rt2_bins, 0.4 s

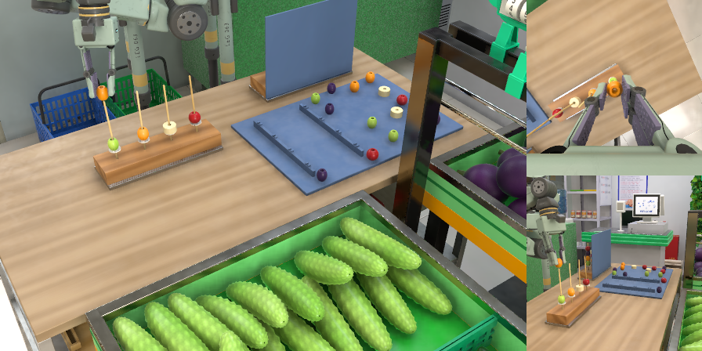R 649 -253 232, 28 -7 -96, -23 -97 0, 24. Base. Camera 1928 -240 934, -76 21 -61, 27 96 -1

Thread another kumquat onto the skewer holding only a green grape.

0 128 128 94 128 128 128 210 128 128 128
